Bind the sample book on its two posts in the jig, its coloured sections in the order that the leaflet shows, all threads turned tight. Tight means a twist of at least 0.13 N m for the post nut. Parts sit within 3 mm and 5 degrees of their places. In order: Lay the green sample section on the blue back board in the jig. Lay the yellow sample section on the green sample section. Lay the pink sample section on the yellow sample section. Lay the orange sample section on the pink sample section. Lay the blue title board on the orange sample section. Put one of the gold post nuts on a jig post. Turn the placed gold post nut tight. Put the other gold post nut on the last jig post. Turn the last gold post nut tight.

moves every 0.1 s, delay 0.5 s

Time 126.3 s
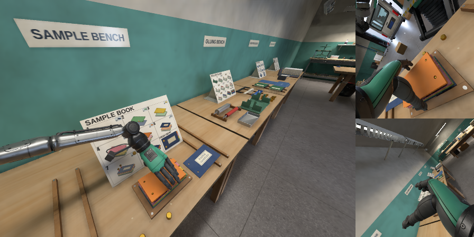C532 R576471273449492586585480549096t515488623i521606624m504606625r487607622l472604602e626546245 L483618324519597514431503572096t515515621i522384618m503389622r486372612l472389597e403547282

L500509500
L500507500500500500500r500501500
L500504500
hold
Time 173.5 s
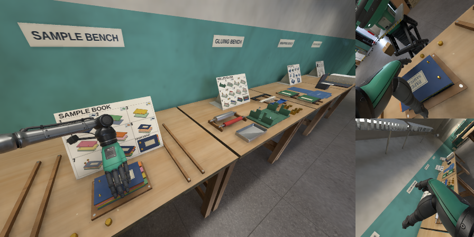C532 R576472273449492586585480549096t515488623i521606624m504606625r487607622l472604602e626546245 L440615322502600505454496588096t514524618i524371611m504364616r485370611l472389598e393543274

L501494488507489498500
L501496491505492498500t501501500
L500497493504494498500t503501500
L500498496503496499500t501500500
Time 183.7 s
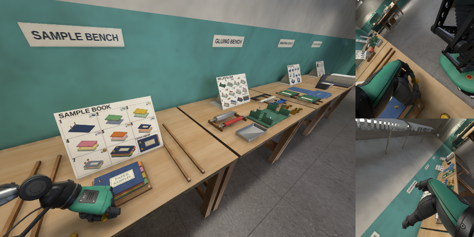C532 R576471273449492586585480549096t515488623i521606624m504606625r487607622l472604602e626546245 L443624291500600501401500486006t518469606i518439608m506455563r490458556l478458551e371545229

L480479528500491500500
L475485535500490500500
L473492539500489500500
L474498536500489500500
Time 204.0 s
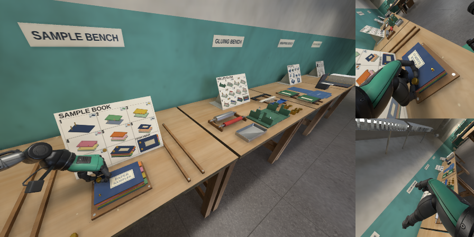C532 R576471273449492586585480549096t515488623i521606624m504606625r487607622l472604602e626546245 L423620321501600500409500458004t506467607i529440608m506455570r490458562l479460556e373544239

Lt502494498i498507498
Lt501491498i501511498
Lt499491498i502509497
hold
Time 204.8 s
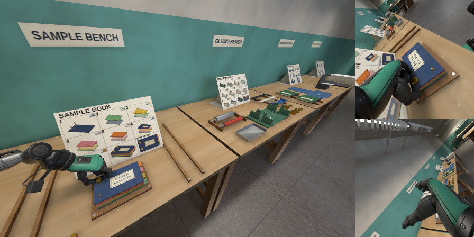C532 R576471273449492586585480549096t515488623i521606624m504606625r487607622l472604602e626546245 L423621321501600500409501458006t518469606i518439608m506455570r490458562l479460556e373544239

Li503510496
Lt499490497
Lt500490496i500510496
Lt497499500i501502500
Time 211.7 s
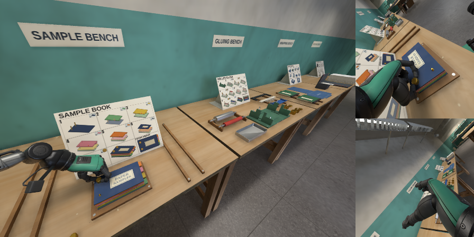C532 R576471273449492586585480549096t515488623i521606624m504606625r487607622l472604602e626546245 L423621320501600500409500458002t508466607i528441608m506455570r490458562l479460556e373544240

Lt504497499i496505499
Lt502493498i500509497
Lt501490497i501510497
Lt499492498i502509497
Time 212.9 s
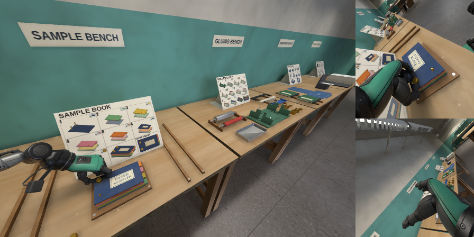C532 R576471273449492586585480549096t515488623i521606624m504606625r487607622l472604602e626546245 L423621321501600500409501458006t516468607i519439608m506455570r490458562l479460556e373544240

Lt498500500i502501500
Lt496502499i503498499
Lt497503499
Lt502503499i499496499
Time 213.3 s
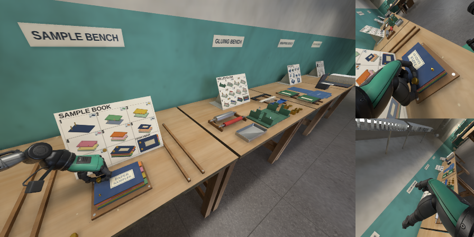C532 R576471273449492586585480549096t515488623i521606624m504606625r487607622l472604602e626546245 L423620321501600500409500458003t510466607i525440608m506455570r490458562l479460556e373544240

Lt508504500i494495500
Lt511503500i490495500
Lt510502500i491498500
Lt505499500i494503500
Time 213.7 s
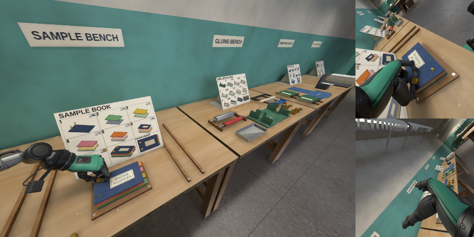C532 R576471273449492586585480549096t515488623i521606624m504606625r487607622l472604602e626546245 L423621321501600500409500458004t506467607i529440608m506455570r490458562l479460556e373544239

Lt502494499i498508499
Lt501491498i501511497
Lt499491498i502509497
hold
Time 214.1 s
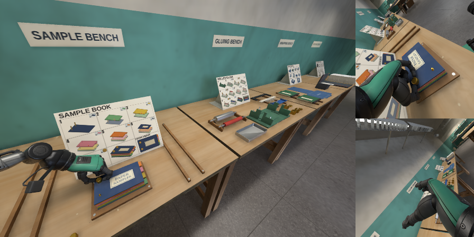C532 R576471273449492586585480549096t515488623i521606624m504606625r487607622l472604602e626546245 L423621321501600500409500458010t515471606i522435608m506455570r490458562l479460556e373544240

Lt498492497
Lt498492496i502509496
Lt498491496i503509496
Lt497491497
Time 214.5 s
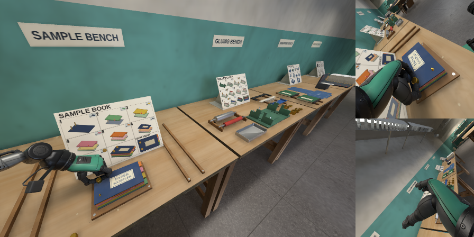C532 R576471273449492586585480549096t515488623i521606624m504606625r487607622l472604602e626546245 L423621321501600500409500458006t518469606i518439608m506455570r490458562l479460556e373544240

Lt498490497i502510496
Lt499490497i501510496
Lt500490497
Lt498499499i502502499
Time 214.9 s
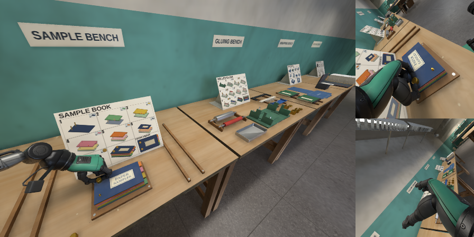C532 R576471273449492586585480549096t515488623i521606624m504606625r487607622l472604602e626546245 L423620321501600500409501458006t515468607i520439608m506455570r490458562l479460556e373544240

Lt497502499i503499499
Lt497503499i503498499
Lt499503500i500496500
L500500500t504503500i495495500
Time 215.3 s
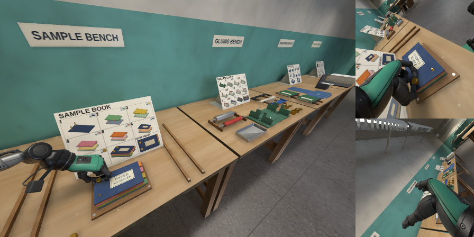C532 R576471273449492586585480549096t515488623i521606624m504606625r487607622l472604602e626546245 L423620321501600500409501458003t510466607i526441609m506455570r490458562l479460556e373544240

Lt510503500i491495500
Lt511503500i490497500
Lt508500500i493501500
Lt504496499i497506499
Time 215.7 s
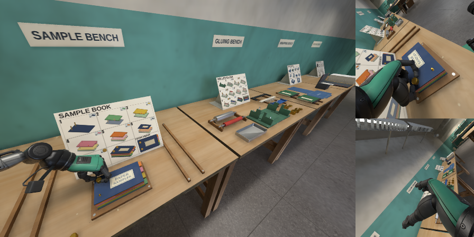C532 R576471273449492586585480549096t515488623i521606624m504606625r487607622l472604602e626546245 L423621320501600500409500458005t506468606i530440608m506455570r490458562l479460556e373544240

Lt501492498i500510497
Lt500491498i501510497
Lt499492498i502509497
Lt498492498
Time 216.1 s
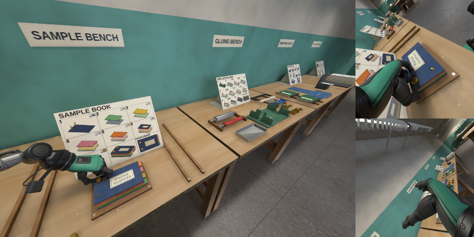C532 R576471273449492586585480549096t515488623i521606624m504606625r487607622l472604602e626546245 L423621321501600500409500458011t516471606i520434608m506455570r490458562l479460556e373544240

Lt498492497
Lt498491496i503509496
Lt497491496i503509496
Lt497490496i503510496
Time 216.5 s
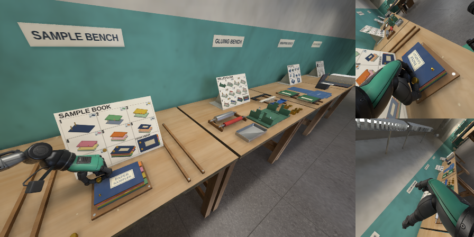C532 R576471273449492586585480549096t515488623i521606624m504606625r487607622l472604602e626546245 L423621321501600500409501458006t518469607i518439608m506455570r490458562l479460556e373544240

Li502510496
Lt500490497
Lt501490497
Lt498500500i502500500
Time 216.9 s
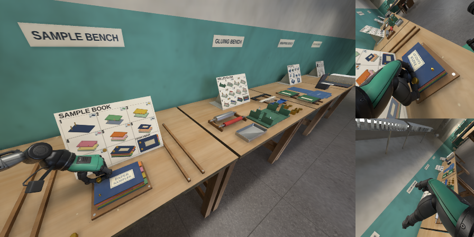C532 R576471273449492586585480549096t515488623i521606624m504606625r487607622l472604602e626546245 L423621321501600500409501458006t514468607i521439608m506455570r490458562l479460556e373544240

Lt497503500i503497500
Li502497500
Lt502504500i497496500
Lt508503500i493495500
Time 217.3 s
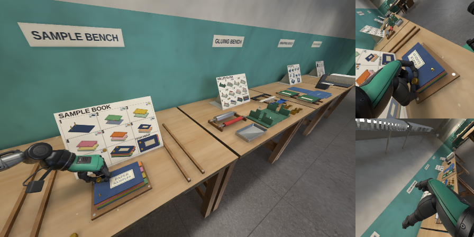C532 R576471273449492586585480549096t515488623i521606624m504606625r487607622l472604602e626546245 L423621321501600500409500458002t509466607i527441608m506455570r490458562l479460556e373544240

Lt511503499i489496499
Lt509501499i491499499
Lt505498499i495504499
Lt502494499i500508498
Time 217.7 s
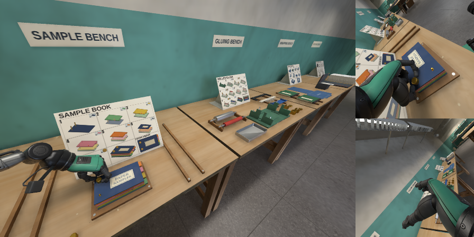C532 R576471273449492586585480549096t515488623i521606624m504606625r487607622l472604602e626546245 L423621320501600500409500458006t506468607i530439609m506455570r490458562l479460556e373544239

Lt501491498i502510497
Lt499492498i502509497
Lt498492498
Lt498492497i502508497
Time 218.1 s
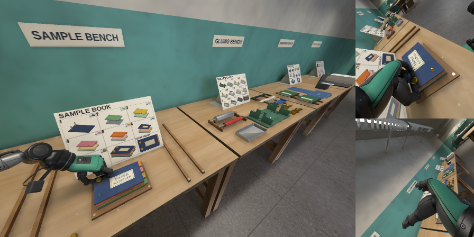C532 R576471273449492586585480549096t515488623i521606624m504606625r487607622l472604602e626546245 L423621321501600500409500458010t517471606i518435608m506455570r490458562l479460556e373544240

Lt498491497
Lt498491496i503509496
Lt498490496
Lt498490496i502510496
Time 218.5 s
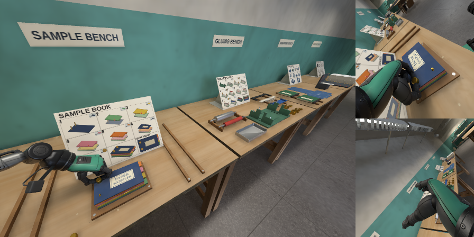C532 R576471273449492586585480549096t515488623i521606624m504606625r487607622l472604602e626546245 L423621321501600500409501458006t518468607i519439608m506455570r490458562l479460556e373544240

hold
Lt500490497i500510496
Lt497499500i502502500
Lt496502500i504499500
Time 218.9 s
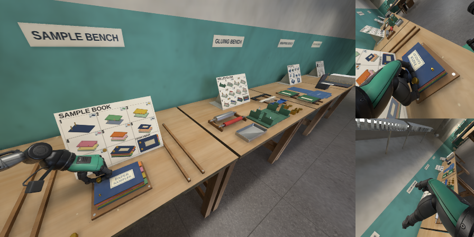C532 R576471273449492586585480549096t515488623i521606624m504606625r487607622l472604602e626546245 L423621321501600500409501458005t514468607i522439608m506455570r490458562l479460556e373544240

Li503497500
Lt501503499i500496499
Lt506503499i494495499
Lt510503500i490496500
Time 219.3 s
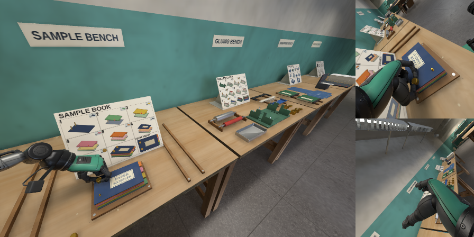C532 R576471273449492586585480549096t515488623i521606624m504606625r487607622l472604602e626546245 L423620321501600500409500458002t509466607i527441608m506455570r490458562l479460556e373544240

Lt510503500i490497500
Lt507500500i494501500
Lt503495499i498507498
Lt501491498i500511497
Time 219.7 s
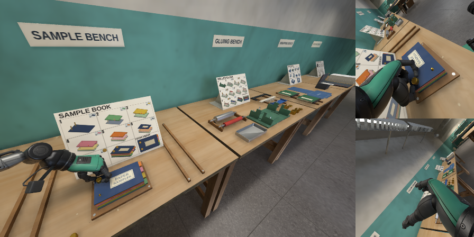C532 R576471273449492586585480549096t515488623i521606624m504606625r487607622l472604602e626546245 L423621320501600500409500458007t507468606i529438608m506455570r490458562l479460556e373544239

Lt499491498i501510497
hold
Lt498492497i502508497
Li503508497
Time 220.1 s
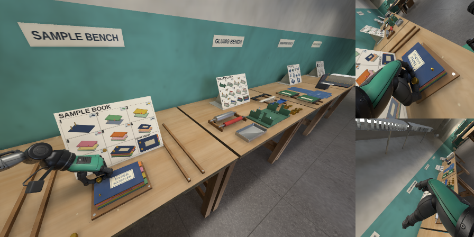C532 R576471273449492586585480549096t515488623i521606624m504606625r487607622l472604602e626546245 L423621321501600500409500458010t518471606i518435608m506455570r490458562l479460556e373544240

Lt498491496
Lt498491496i503509496
Lt498490497i503510496
Lt498490497
Lt499490497i500510496
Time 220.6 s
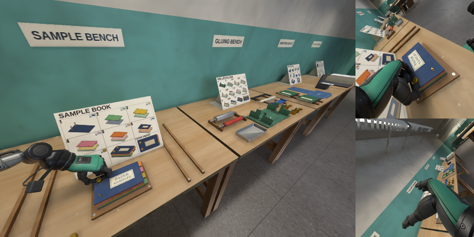C532 R576471273449492586585480549096t515488623i521606624m504606625r487607622l472604602e626546245 L423621321501600500409500458006t517468607i518439608m506455570r490458562l479460556e373544240

Lt498498500i501502500
Lt497501500i502499500
Lt497503500i503497500
Lt499503499i501497499
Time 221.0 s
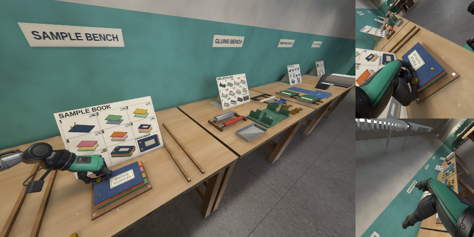C532 R576471273449492586585480549096t515488623i521606624m504606625r487607622l472604602e626546245 L423621321501600500409501458005t512467607i524440608m506455570r490458562l479460556e373544240

Lt504503499i497496499
Lt509503500i492496500
Lt511503500i490496500
Lt508501500i492499500
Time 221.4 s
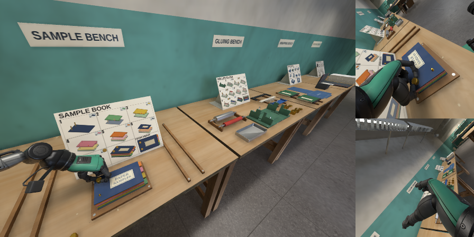C532 R576471273449492586585480549096t515488623i521606624m504606625r487607622l472604602e626546245 L423621320501600500409500458002t508466607i528441609m506455570r490458562l479460556e373544240

Lt504497499i496504499
Lt502493498i500509497
Lt501491498i501511497
Lt499492498
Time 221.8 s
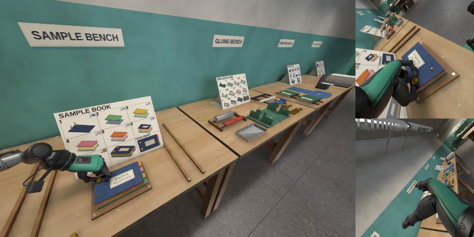C532 R576471273449492586585480549096t515488623i521606624m504606625r487607622l472604602e626546245 L423621320501600500409500458008t510469606i526437608m506455570r490458562l479460556e373544240

hold
Lt498492497i503508497
Lt498491496
Lt497491496i503509496
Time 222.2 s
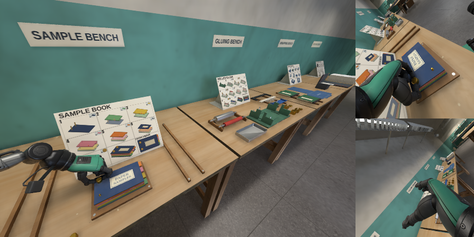C532 R576471273449492586585480549096t515488623i521606624m504606625r487607622l472604602e626546245 L423621320501600500409500458007t518469606i518438607m506455570r490458562l479460556e373544240

Lt497490497i502510496
Li502510496
Lt499489497i501510496
hold
Lt497500499i502501499
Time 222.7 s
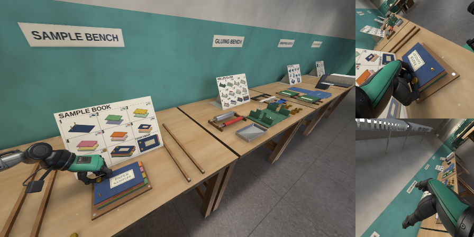C532 R576471273449492586585480549096t515488623i521606624m504606625r487607622l472604602e626546245 L423621321501600500409501458006t516468607i520439608m506455570r490458562l479460556e373544240

Lt496502499i503498499
Lt498503499
Lt502503500i499496500
Lt508504500i494495500
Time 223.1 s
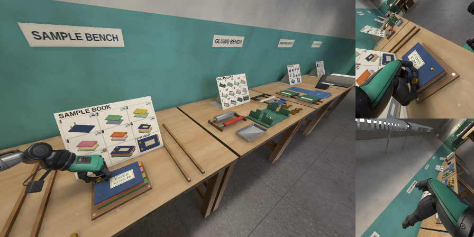C532 R576471273449492586585480549096t515488623i521606624m504606625r487607622l472604602e626546245 L423620321501600500409500458003t510466607i526441609m506455570r490458562l479460556e373544240

Lt511504500i490496500
Lt510502500i491498500
Lt506499500i495502500
Lt502494499i498507499
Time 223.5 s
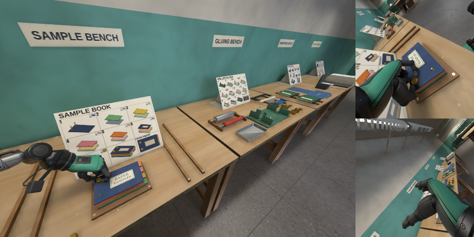C532 R576471273449492586585480549096t515488623i521606624m504606625r487607622l472604602e626546245 L423621320500600500409500458004t506467606i529440608m506455570r490458562l479460556e373544240

Lt500491497i500511497
Lt498491498i501510497
hold
Lt498492497i502508496
